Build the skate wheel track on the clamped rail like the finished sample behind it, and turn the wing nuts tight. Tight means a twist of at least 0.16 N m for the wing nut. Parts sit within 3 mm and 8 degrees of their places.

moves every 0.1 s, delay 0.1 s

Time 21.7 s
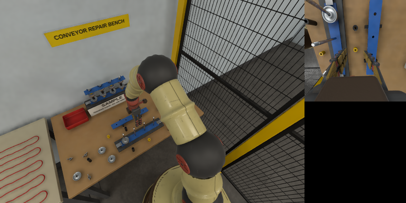C552 R472721379500600500445500584060e505568322

R501523500
R501519499
R501513499
R501506499
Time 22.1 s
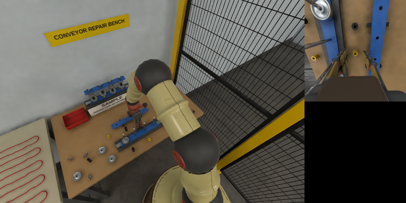C552 R472731379500600500445500584043e502575326

hold
hold
hold
R501498500500500500477
hold
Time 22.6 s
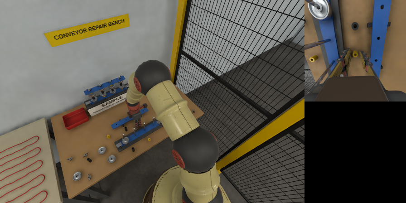C552 R472732379500600500445500584032e502576327

hold
hold
hold
hold
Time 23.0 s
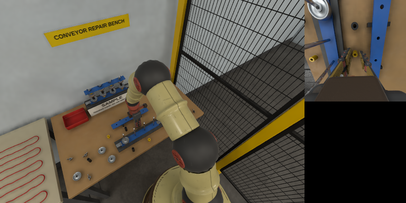C552 R472732379500600500445500584020e502576327

hold
hold
R501496499
R501484499
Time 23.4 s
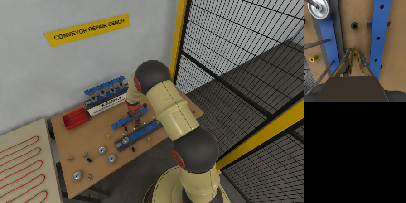C552 R472732379500600500445500584016e502575327

R501469499
R501455499
R501447499
R501443500
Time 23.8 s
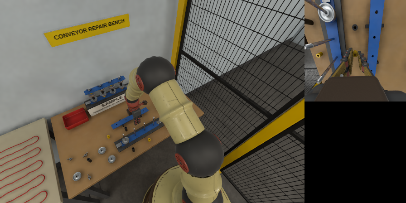C552 R472718378500600501445499584016e507565319

R501444498499500500500
R501453485
R500464470
R500480456
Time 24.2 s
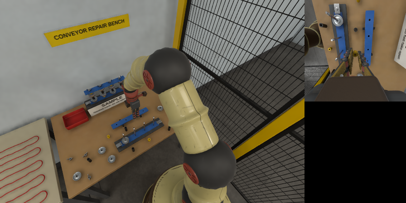C552 R472697374500600501445499584016e512553306

R500493451
R501505460
R501510474
R501508488
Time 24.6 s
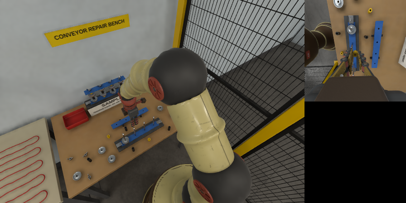C552 R471694359500600501445499584016e513549299

hold
hold
R502498498
hold
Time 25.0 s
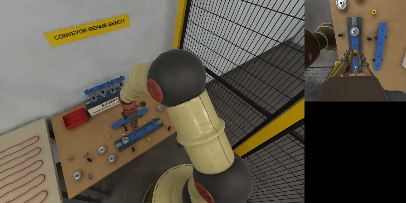C552 R471697356500600500445500584016e513550298

hold
hold
hold
R501499499
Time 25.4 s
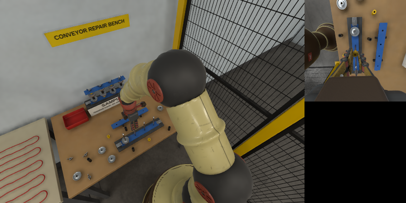C552 R471697355500600500445500584016e513550298

hold
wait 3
R502499500
R502500500
R502501500
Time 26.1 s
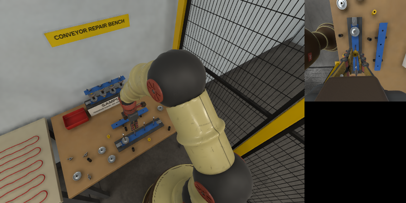C552 R471697355500600500445500584016e513550298

R501503500
R501505499
R501503499
R501500499
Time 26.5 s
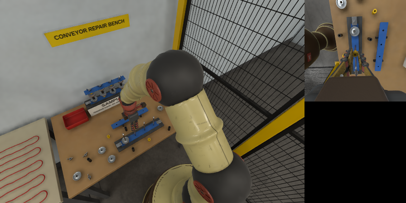C552 R471699355500600500445500584016e512551300

hold
hold
R501510500
R501522500
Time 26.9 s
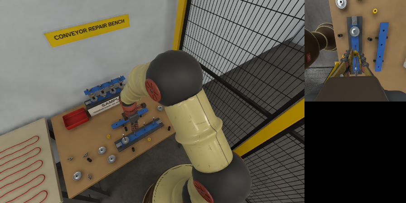C552 R471699355500600500445500584016e512551299

R502535499
R502541499
R502542499
R501538499
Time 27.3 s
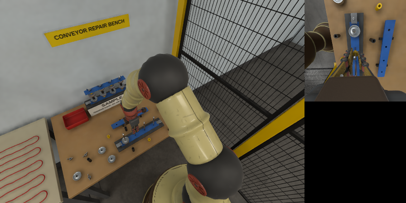C552 R471716355500600500445500584016e505561309

R501529499
R502519499
R502508499
hold
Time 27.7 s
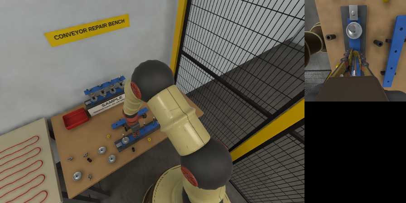C552 R471728355500600500445500584015e502566314

hold
R502499499500500500540
R502499499500501500540
R502498499500501500540
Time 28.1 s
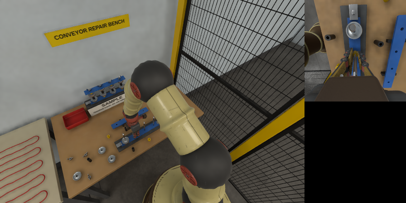C552 R471728356500600500445500584015e502567314

R502498499500500500540
R501497499500500500540
R501494499500500500537
R500484499
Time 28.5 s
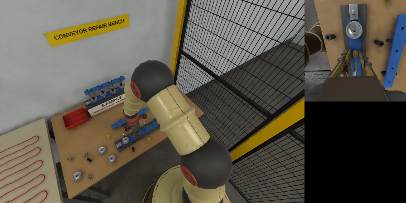C552 R471727355500600500446500584037e502566313

R501472500
R501460500
R501452499
R500448498
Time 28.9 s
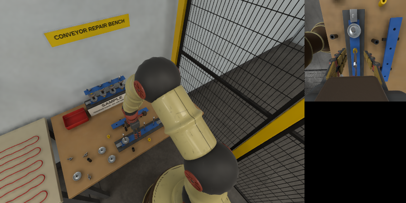C552 R471714355500600501446499584062e508557305

R498450496
R488464485
R476479472
R468491463
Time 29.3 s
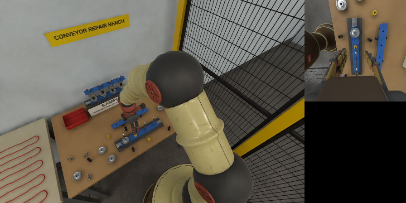C552 R467697351500600501446499584062e511549295

R467497461
R468499460
R468499461
R467499461
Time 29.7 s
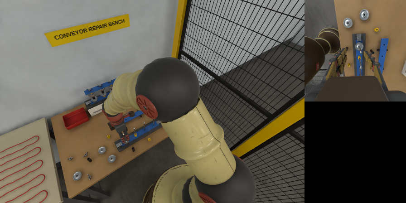C552 R453696335500600501446499584062e506548288

R467502461
R471512465
R477524470
R486536482
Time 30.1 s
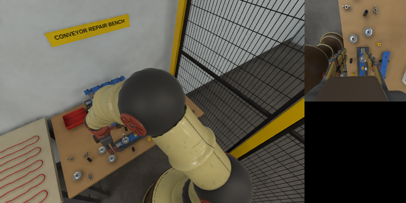C551 R440699320501600501446499584062e497552285

R494542492
R501538498
R502527499
R502513499
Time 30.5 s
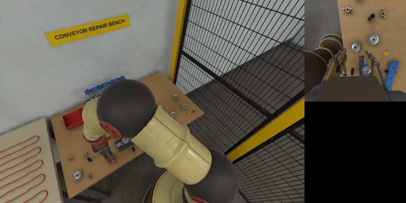C552 R437714317501600500446500584062e490558288

hold
hold
hold
hold
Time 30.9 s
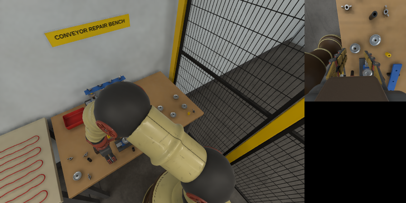C552 R437718317500600500446500584062e488560289

hold
R501499500
hold
hold
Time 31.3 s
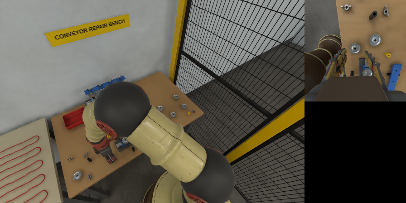C552 R437718317500600500446500584062e488561289

hold
R500508498
R499518498
R499524498
R499523499
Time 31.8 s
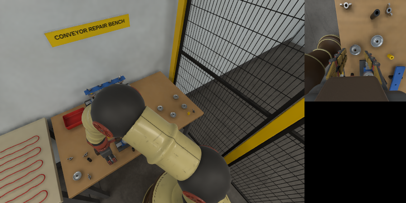C552 R436725317500600500446500584062e483565291

R500519499
R502513499
R501506499
hold
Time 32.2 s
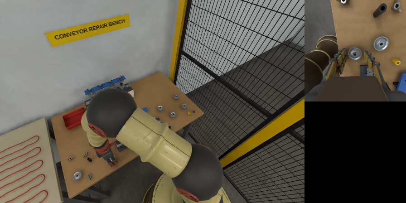C552 R436732316500600500446500584062e480570293

hold
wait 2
R501498500500500500475
hold
hold
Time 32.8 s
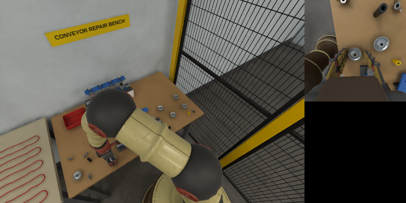C552 R436732316500600500446500584062e480570293

hold
hold
hold
hold
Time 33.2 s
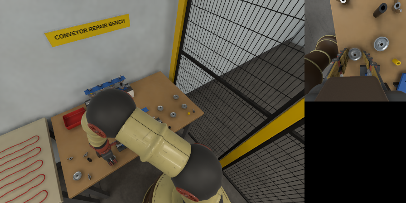C552 R436732316500600500446500584048e480570293

hold
hold
hold
R501496499
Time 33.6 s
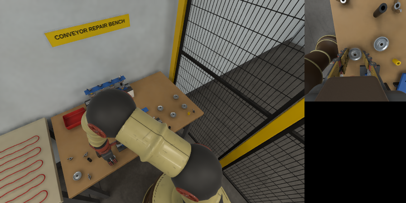C552 R436732316500600500446500584047e480570293

R501484499
R501470499
R501456499
R502448499
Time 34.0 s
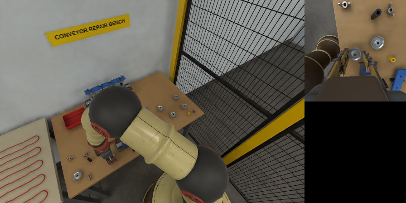C552 R436724316500600500446500584047e483565291

R501443500
R504445502
R513453512
R524464523
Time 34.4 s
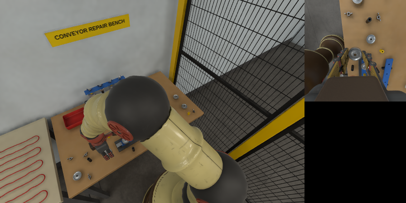C551 R437701317499600501446499584047e496553284

R533478532
R538489536
R540497537
R540499538
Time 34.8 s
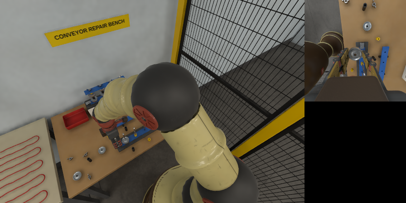C552 R453693333499600499446500584047e509547287

R541499538
R541498538
R541498538
R540499538
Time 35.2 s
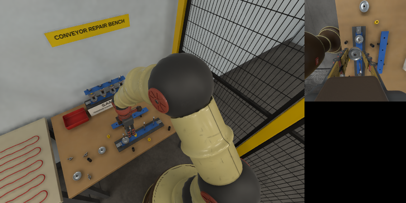C552 R470693349499600499446500584047e515547293

R540500537
R538501535
R529506527
R519510518
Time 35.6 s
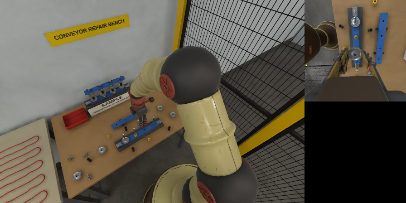C552 R484695363499600499446500584047e519549300

R510507508
hold
hold
hold
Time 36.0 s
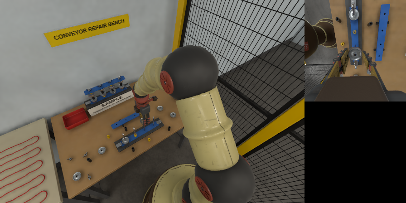C552 R487697365500600500446500584047e520550302

R502501500
R502503501
R501505500
R501504499
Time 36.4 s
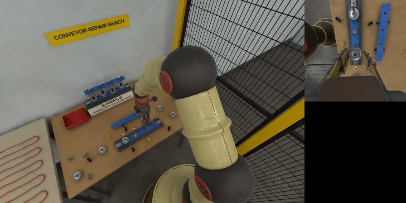C552 R487698366500600500446500584047e519551303

R501502499
hold
hold
R502510499
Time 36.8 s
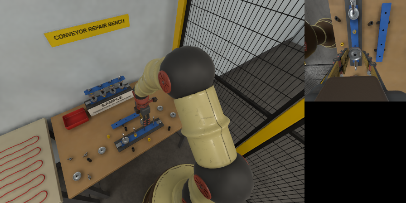C552 R487699366500600500446500584047e519551304

R502522499
R501535499
R501540500
R501542499
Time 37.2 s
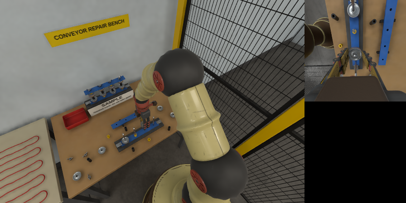C552 R487713366501600500446501584047e515559312

R502538499
R502529499
R501518499
R501508499
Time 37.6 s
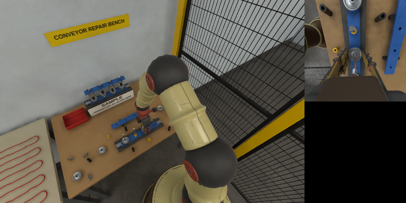C552 R487727366500600500446500584047e511567319

hold
hold
R501500499500500500515
R501500499500500500513
hold
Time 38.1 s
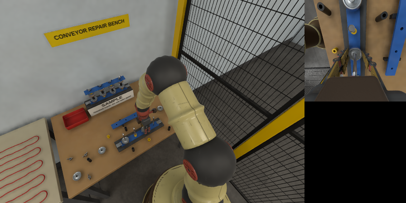C552 R487727366500600500446500584047e511567319

hold
hold
hold
hold
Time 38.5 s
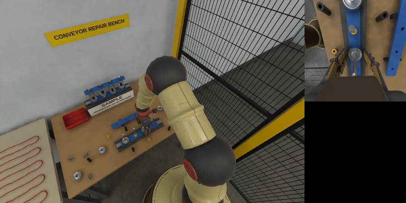C552 R487728366500600500446500584060e511567319

hold
R501491500
R501477500
R501462500
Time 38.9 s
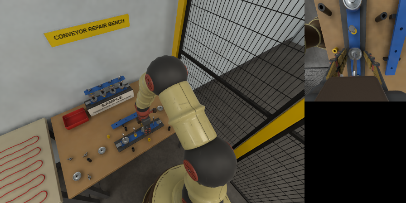C552 R487724366500600500446500584060e512564317

R502451499
R501445498
R499445495
R493456485
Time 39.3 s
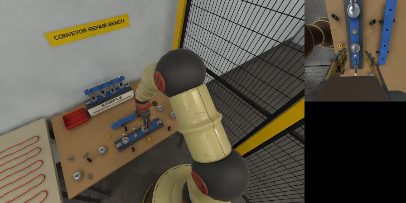C552 R487705365500600501446499584060e516555308

R485475467
R478490454
R476497450
R476501450
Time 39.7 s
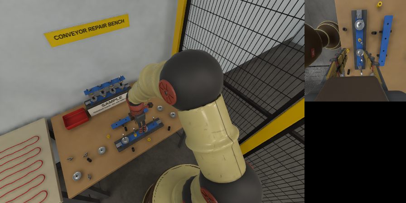C552 R479696351500600501446499584060e518548295

R478505451
R483517460
R490534476
R496542489
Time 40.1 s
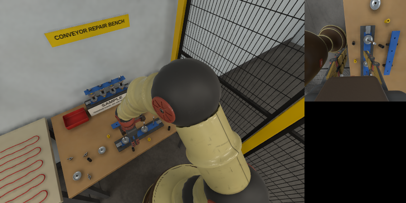C551 R470704333501600501446499584060e512549290

R499536497
R501522499
R502508498
R502500498
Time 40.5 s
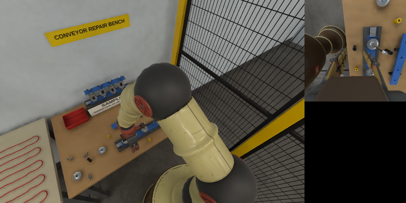C552 R470715332500600500446500584060e507554294

hold
hold
R500509499500500500472
R499519498
